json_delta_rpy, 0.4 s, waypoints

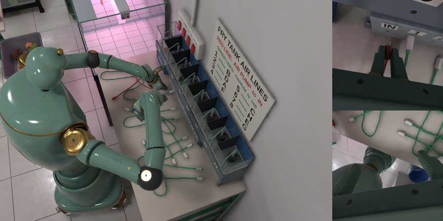R 356 -242 255, -8 25 -96, 24 -93 -27, 110. L 636 -35 46, 51 -16 -85, -29 -96 0, 12. Base. Camera 46 -800 1351, 33 41 -85, 80 -60 2

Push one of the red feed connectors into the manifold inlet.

{"right": {"position": {"x": 0.0, "y": 0.1, "z": -0.4}, "rotation": {"roll": -0.1, "pitch": -0.8, "yaw": 0.0}}, "left": {"position": {"x": 11.6, "y": 2.6, "z": 1.8}, "rotation": {"roll": 0.1, "pitch": -0.3, "yaw": -0.1}, "grip": 0.00}, "base": {"forward": -0.1, "left": 0.1, "turn_left": 0.0}}
